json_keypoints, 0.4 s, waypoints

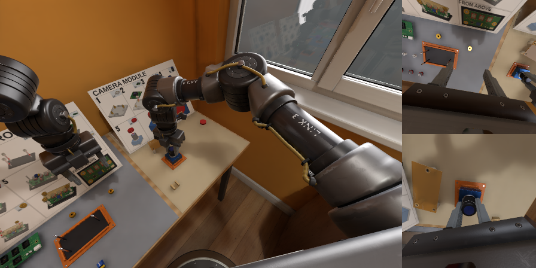R 552 29 59, 0 0 -100, -55 -84 0, 29. L 429 260 173, 0 0 -100, 60 -80 0, 70. Base. Camera 129 -14 592, 68 -13 -73, -18 -98 0
{"right": {"points": [552.6, 28.7, 179.4, 565.9, 49.3, 59.4, 539.0, 8.4, 59.4]}, "left": {"points": [429.1, 260.3, 292.6, 455.3, 224.5, 172.5, 402.0, 296.3, 172.7]}, "base": [0.0, 0.0, 0.000]}

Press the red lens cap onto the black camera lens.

{"right": {"points": [552.4, 29.0, 179.2, 574.5, 28.9, 59.2, 530.4, 29.2, 59.2]}, "left": {"points": [429.2, 260.2, 292.2, 455.4, 224.4, 172.0, 402.1, 296.3, 172.3]}, "base": [0.1, 0.0, 0.000]}
